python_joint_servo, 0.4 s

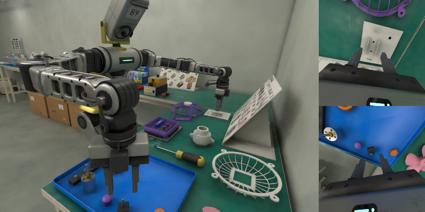R joints 84 60 -84 60 87 -89 -128, 505 -485 86, 0 0 -100, 78 63 0, 42. L joints 79 37 -79 63 -100 90 -155, 563 283 59, 0 0 -100, 0 100 0, 54. Torso joints 322. Base. Camera 710 -695 375, -47 82 -33, 86 50 3
right.servo_j([1.460, 1.041, -1.460, 1.055, 1.517, -1.556, -2.236])
right.gripper.move(0.042)
left.servo_j([1.379, 0.653, -1.383, 1.108, -1.739, 1.568, -2.703])
left.gripper.move(0.054)
torso.move(0.322)
base.move(0.000, 0.000, 0.000)

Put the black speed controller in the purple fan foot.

right.servo_j([1.439, 1.048, -1.460, 1.069, 1.515, -1.534, -2.227])
left.servo_j([1.379, 0.653, -1.383, 1.107, -1.739, 1.568, -2.703])
